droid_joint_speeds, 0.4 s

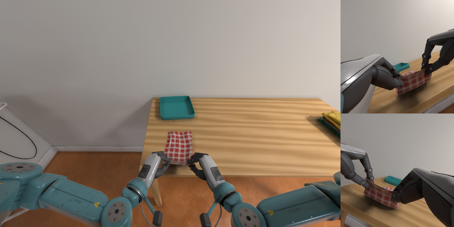R joints 60 48 -113 138 -48 -77 124, 388 -77 70, 51 49 -71, 82 -3 57, 0, tips 12 37 125, 17 49 125, 4 50 126. L joints 59 36 -109 133 -41 -78 118, 390 11 69, 47 -52 -71, -82 3 -57, 0, tips 14 -39 125, 20 -51 126, 4 -50 125. Torso joints 251. Base. Head 0 43. Camera 174 0 530, 73 0 -68, 0 -100 0

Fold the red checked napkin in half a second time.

[0.32, 0.08, 0.25, 0.17, 0.94, 0.14, -0.10, 1.00, 0.000, 0.000, 0.000, 0.000, 0.000, 0.000, 0.000, 0.000, 0.000, 0.34, 0.04, 0.22, 0.12, 0.90, 0.16, -0.05, 1.00, 0.000, 0.000, 0.000, 0.000, 0.000, 0.000, 0.000, 0.000, 0.000, 0.001, 0.000, 0.000, 0.000, 0.00, 0.00]
